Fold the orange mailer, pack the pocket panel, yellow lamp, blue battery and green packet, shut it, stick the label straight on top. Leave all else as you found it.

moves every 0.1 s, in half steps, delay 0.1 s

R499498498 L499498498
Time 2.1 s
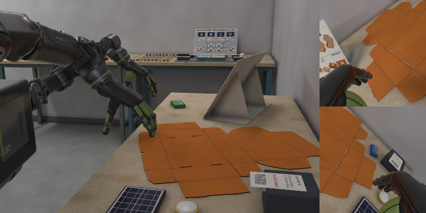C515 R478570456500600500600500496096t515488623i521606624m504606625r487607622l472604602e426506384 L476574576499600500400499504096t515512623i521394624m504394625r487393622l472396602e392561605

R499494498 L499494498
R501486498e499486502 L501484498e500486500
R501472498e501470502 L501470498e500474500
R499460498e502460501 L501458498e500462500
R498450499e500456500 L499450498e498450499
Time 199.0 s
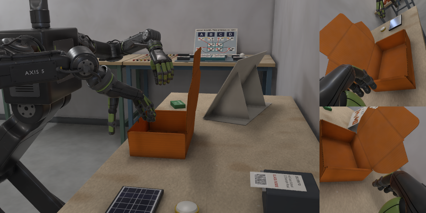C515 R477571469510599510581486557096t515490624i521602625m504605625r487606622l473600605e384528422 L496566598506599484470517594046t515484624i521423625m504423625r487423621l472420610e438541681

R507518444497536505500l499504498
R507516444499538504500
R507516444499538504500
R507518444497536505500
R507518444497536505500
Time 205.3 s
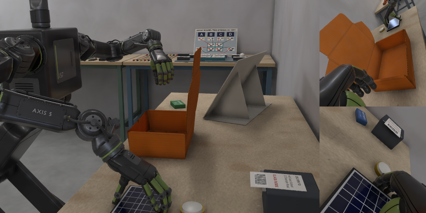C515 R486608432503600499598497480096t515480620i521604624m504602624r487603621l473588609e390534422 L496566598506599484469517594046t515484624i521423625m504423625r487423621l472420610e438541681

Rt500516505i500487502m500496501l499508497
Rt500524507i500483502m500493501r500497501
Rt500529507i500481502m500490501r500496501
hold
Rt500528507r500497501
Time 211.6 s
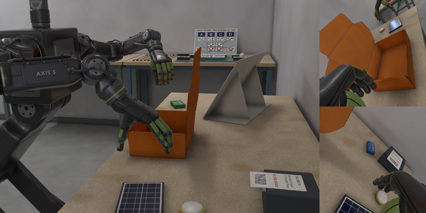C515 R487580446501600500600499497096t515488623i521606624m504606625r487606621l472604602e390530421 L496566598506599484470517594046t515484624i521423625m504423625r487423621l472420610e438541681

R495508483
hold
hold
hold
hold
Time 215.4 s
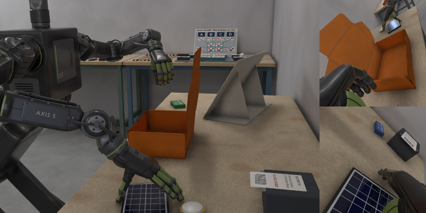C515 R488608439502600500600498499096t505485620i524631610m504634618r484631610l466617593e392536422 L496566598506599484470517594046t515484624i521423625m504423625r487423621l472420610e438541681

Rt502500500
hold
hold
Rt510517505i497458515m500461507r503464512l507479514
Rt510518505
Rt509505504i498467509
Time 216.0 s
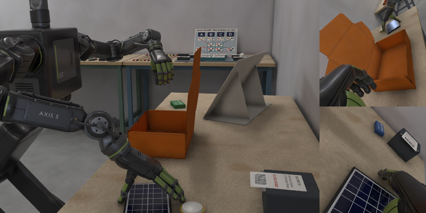C515 R489609439502600499600498499096t506484620i523621616m504624622r485622615l467612597e393536422 L496566598506599484470517594046t515484624i521423625m504423625r487423621l472420610e438541681

Ri499491503m501492501r501498502l501491504
Rt499521508i499488503m501499502r501497501l500499501
Rt498535508i499485503m501498502r501499500
Rt498543507i499480503m500496502r501497501
Ri499479503m500494501r501495501
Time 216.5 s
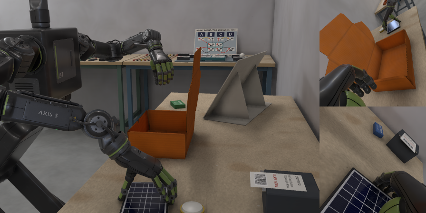C515 R489608439503600500600497499096t514482621i522604623m504604625r487603621l472594607e393535422 L496566598506599484470517594046t515484624i521423625m504423625r487423621l472420610e438541681

Rt498538506i499477503
Rm501492501
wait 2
R500498500
R498488500
R500472500
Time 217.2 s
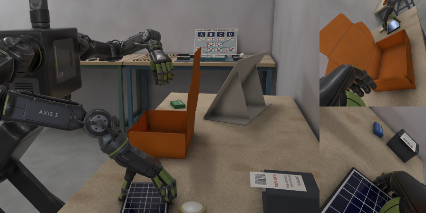C515 R489608439502600500600498498096t513484621i522604623m504605625r488604621l473594607e393535422 L496566598506599484470517594046t515484624i521423625m504423625r487423621l472420610e438541681

R498458500t499537506r500493502
R498450502
R498454502
R498470502
hold
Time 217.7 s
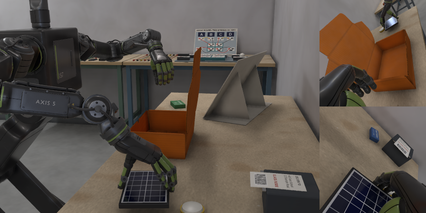C515 R489598439502600500600498499096t512484621i522604623m504605625r487604622l473594607e391533421 L496566598506599484470517594046t515484624i521423625m504423625r487423621l472420610e438541681

hold
hold
R498450502
R497404507
R494388523500504500500
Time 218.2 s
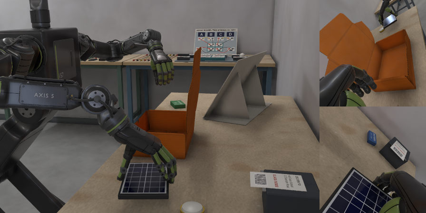C515 R489590439502600500600498499096t512484621i522604623m504605625r487604622l473594607e390532421 L496566598505599484470517594046t515484624i521423625m504423625r487423621l472420610e438541681

R493400546500508500500
R495420572500510500500
R498442589500512500500
R504468601500510500500t500536506i500478503m499493501
R509492608e577514510
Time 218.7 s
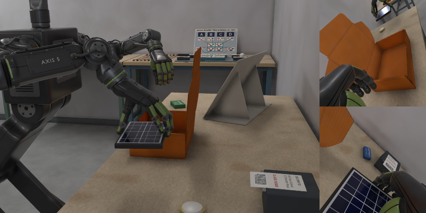C515 R488569456502600500599497490096t511484621i522604623m504605625r487604622l473594607e394530421 L496566598506599484470517594046t515484624i521423625m504423625r487423621l472420610e438541681

R512506612500504502500e590516516
R514512609e597520525
R514514609500502500500e598522531
R512512610500502500500e602520542
R512510610500502500500e604518552
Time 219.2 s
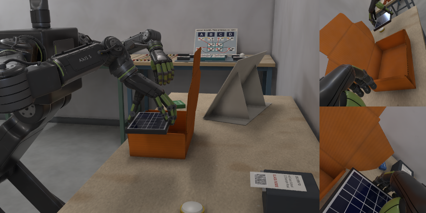C515 R492572486502600500599498487096t511484621i522604623m504605625r487604622l473594607e418535427 L496566598505599484470517594046t515484624i521423625m504423625r487423621l472420610e438541681

R512512610500502500500t501535506r500492502
R511514608500504500500
R511510608
R511510608500502500500
R511512608500502500500
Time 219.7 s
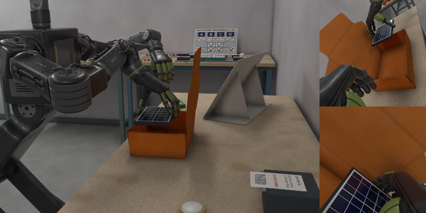C515 R496576516501600500599498484096t512484621i522604623m504605625r487604622l473594607e445541445 L496566598506599484470517594046t515484624i521423625m504423625r487423621l472420610e438542681

R511512608500504498500e567508599
R510512602e556502596
R506504562
R499500518
hold
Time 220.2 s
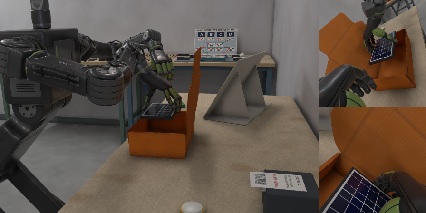C515 R499579540502600499598498482096t512484621i522604623m504605625r487604622l473594607e461543469 L496566599505599484469517594046t515484624i521423625m504423625r487423621l472420610e438542681

hold
hold
hold
hold
R497498496
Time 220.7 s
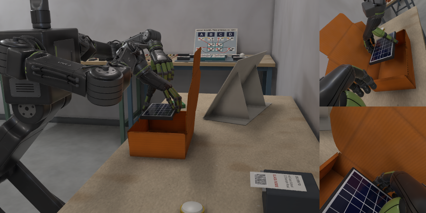C515 R498579540502600499598498482096t512484621i522604623m504605625r487604622l473594607e461543469 L496566598506599484470517594046t515484624i521423625m504423625r487423621l472420610e438542681

hold
Rt500534506
hold
hold
R498542498500502502500
R498586498
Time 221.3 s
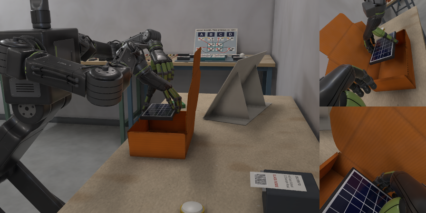C515 R498579539502600499598498482096t512484621i522604623m504605625r487604622l473594607e461543468 L496566598506599484470517594046t515484624i521423625m504423625r487423621l472420610e438542681

R497604496502502500500
R498596498e481546497
R498570498e488528502
R498540498500500500500
R498526498
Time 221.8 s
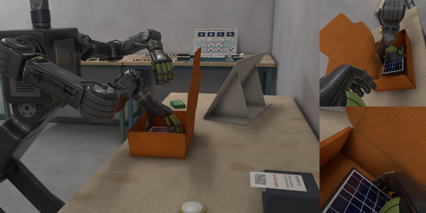C515 R498603539502600500598498481096t512484621i522604623m504605625r487604622l473594607e457555468 L496566598506599484470517594046t515484624i521423625m504423625r487423621l472420610e438541681

R498520500
R498512498
Rt500533506i499479503m501494501
hold
hold
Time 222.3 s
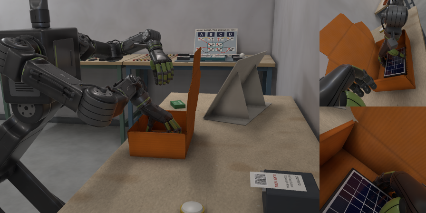C515 R498607539502600500598498481096t511483621i522604623m503604625r487604622l473594607e456557468 L496566598506599484470517594046t515484624i521423625m504423625r487423621l472420610e438541681

R496504499
R496500499
R498500498
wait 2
Rt497494497i501509497m500512497r499511496
Rt497492496i502511496r498511496
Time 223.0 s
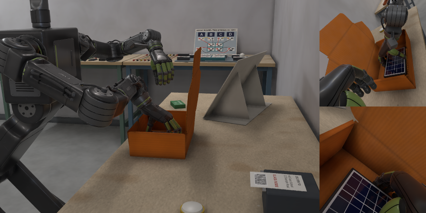C515 R498606539502600500598498481096t511483621i522604623m504604625r487604622l473594607e456557468 L496566598506599484470517594046t515484624i521423625m504423625r487423621l472420610e438541681

Rt497491495i502511496m500512497r498511496
Rt499495497i501510495m500510496r499509496
Rt500504502i500507496m500507498r500506498
Rt502511505i499504498
Ri499499501m500502501
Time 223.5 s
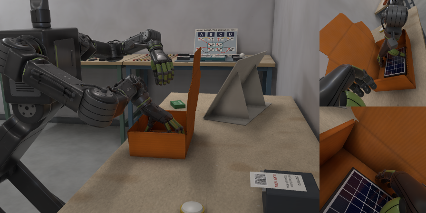C515 R498607539501600500598499481096t509478618i524620617m504622620r485620616l473594607e456557468 L496566598506599484470517594046t515484624i521423625m504423625r487423621l472420610e438541681

Ri499497502m500502500
Rt501503501i500499501m500502500
Ri500501500m500503500
Ri500502499
Rm500503500
R498490498
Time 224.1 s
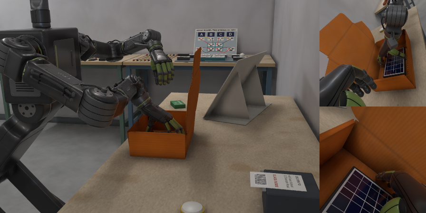C515 R498607539501600500598499481096t511486622i523620618m504627620r485620616l473594607e456557468 L496566598506599484470517594046t515484624i521423625m504423625r487423621l472420610e438541681

R498454498
R498412498t501502501e516460499
R496394499e520446501
R495394495e518444499
R490402475500496500500
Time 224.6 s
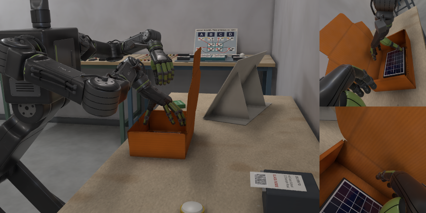C515 R498589539502600500598499481096t511488622i523620617m503629620r485620616l473594607e459550468 L496566598506599484470517594046t515484624i521423625m504423625r487423621l472420610e438541681

R484416452500492500500
R476442425500490500500
R471466406500488500500
R468480400500488502500
R468484400500488502500e414482407
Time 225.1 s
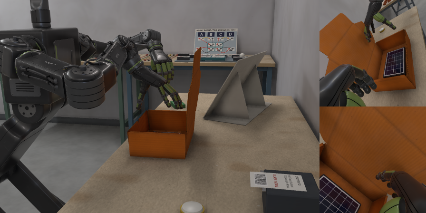C515 R493572521502600500599498489096t511488623i523620617m503629620r485620616l473594607e452541452 L496566598506599484470517594046t515484624i521423625m504423625r487423621l472420610e438541681

R470486400498486500500
R470484400498486500500
R473488399500486502500
R481490398500488502500
R498498397500488500500
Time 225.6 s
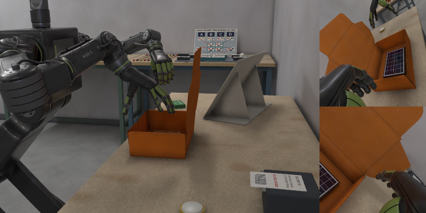C515 R486569494501600500600499502096t511488623i523620617m503629620r485620616l473594607e424536430 L496566598506599484469517594046t515484624i521423625m504423625r487423621l472420610e438541681

R514506398500488500500
R529516402500488500500
R540520406500488500500
R544522408500490500500
R544522408500490500500
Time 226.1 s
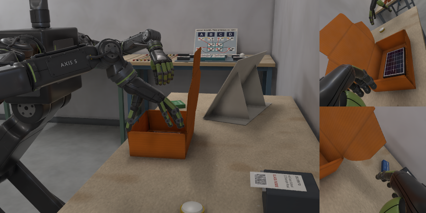C515 R492572467500600500599500513096t511488623i523620617m503629620r485620616l473594607e404534423 L496566598506599484469517594046t515484624i521423625m504423625r487423621l472420610e438541681

R544522408500488500500
R544520408500488500500
R544520410500490498500e523504504
R544520410498490498500
R544520408498490498500
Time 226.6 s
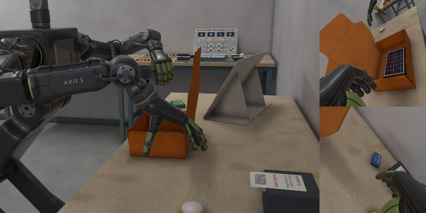C515 R505579441500600501597500523096t511488623i523620617m503629620r485620616l473594607e406535423 L496566598506599484470517594046t515484624i521423625m504423625r487423621l472420610e438541681

R539520415500490500500
R522512448
R507502483498498498500
hold
hold
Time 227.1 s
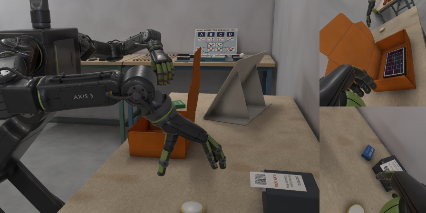C515 R512583426499600500596500529096t511488623i523620617m503629620r485620616l473594607e415538426 L496566598506599484470517594046t515484624i521423625m504423625r487423621l472420610e438541681

hold
hold
R510534496t504505502i498480508m501473505r502481505l500506497
R519568493500498500500
R515584493
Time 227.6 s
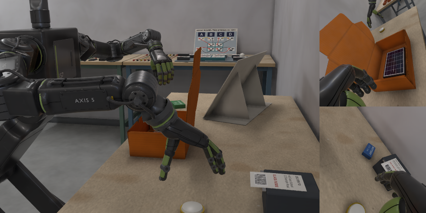C515 R513588426499600500596501529096t514490624i522609622m504613624r487610620l473596606e416539426 L496566598506599484470517594046t515484624i521423625m504423625r487423621l472420610e438541681

R508582497m500494500l499504498
R502572500t500503501i500497501m499500500
R500554500t500501500i500500501m500498500r500499500
R498528500
Rt500499499
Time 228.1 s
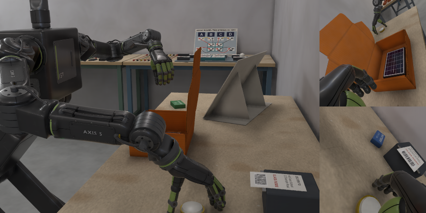C515 R515608425499600500596501530091t515495625i521601626m504601625r487601621l473599605e420547430 L496566598506599484470517594046t515484624i521423625m504423625r487423621l472420610e438541681

hold
hold
Rt500506500i500498499m500493500r500493500l500494503
Rt500513500i500492499m500487500r500487500l500489504
Rt500513500i500490499m500487500r500487500l500488503
Rt500512500i500489500m500487501r500487500l500487501
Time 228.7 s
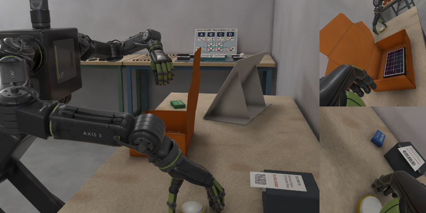C515 R515608425500600500596500529081t515500624i521596626m504596625r487594621l473592608e420548430 L496566598506599484470517594046t515484624i521423625m504423625r487423621l472420610e438541681

R498500500t500513500i500487500m500488500r500487500l499493499
Rt500506500i500487500m500488500r500495500l499496498
Rt500504500i500490500m500495500r500495500
Rt500499500m500501500l500499500
Rt500514499i500495500m500498500r500496500l500498500
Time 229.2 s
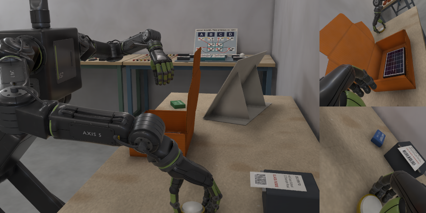C515 R515607425500600500596501529052t515512624i521578625m504579625r487579621l473579609e420548430 L496566598506599484470517594046t515484624i521423625m504423625r487423621l472420610e438542681

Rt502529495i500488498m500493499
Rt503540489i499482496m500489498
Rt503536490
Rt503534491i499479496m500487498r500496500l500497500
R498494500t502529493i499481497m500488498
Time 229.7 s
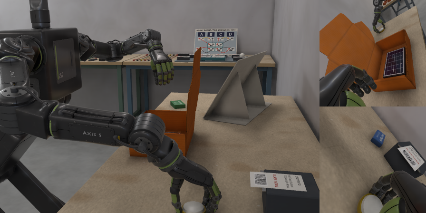C515 R515607425500600500596500529048t515516624i521579625m504579625r487575621l473577609e420548430 L496566598506599484470517594046t515484624i521423625m504423625r487423621l472420610e438542681

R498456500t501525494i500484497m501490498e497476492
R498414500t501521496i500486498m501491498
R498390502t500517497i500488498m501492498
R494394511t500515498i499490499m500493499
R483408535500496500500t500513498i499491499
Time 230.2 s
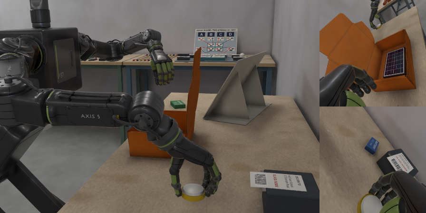C515 R515593425500600500596501529049t515515624i522578626m504579626r487572621l473574609e419542428 L496566598506599484470517594046t515484624i521423625m504423625r487423621l472420610e438541681

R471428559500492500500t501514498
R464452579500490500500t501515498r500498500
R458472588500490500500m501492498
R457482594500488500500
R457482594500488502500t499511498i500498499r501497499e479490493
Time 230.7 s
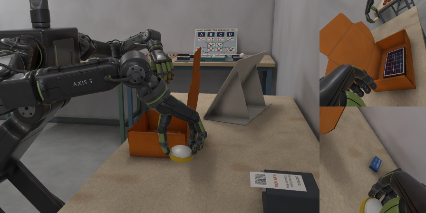C515 R508576441500600499593500536045t516516624i521574625m504579626r487572622l473574609e411536425 L496566598506599484470517594046t515484624i521423625m504423625r487423621l472420610e438541681

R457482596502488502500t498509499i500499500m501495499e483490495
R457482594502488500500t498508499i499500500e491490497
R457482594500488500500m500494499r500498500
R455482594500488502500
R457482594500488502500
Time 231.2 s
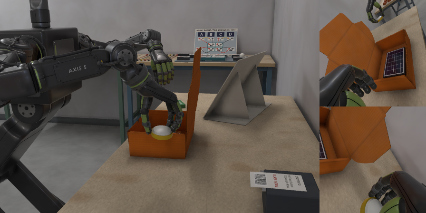C515 R496572467500600499589500546046t516516624i521574625m504579626r487572622l473574609e407534423 L496566598505599484470517594046t515484624i521423625m504423625r487423621l472420610e438541681

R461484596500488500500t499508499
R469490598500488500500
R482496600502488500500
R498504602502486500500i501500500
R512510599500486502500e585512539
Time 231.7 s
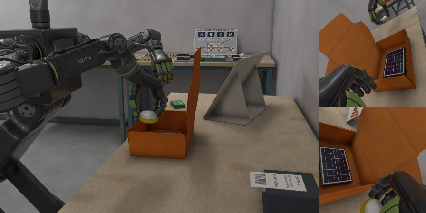C515 R487569494500600500583500556046t516516624i520574625m504579626r487572622l473574609e416535426 L496566598506599484470517594046t515484624i521423625m504423625r487423621l472420610e438541681

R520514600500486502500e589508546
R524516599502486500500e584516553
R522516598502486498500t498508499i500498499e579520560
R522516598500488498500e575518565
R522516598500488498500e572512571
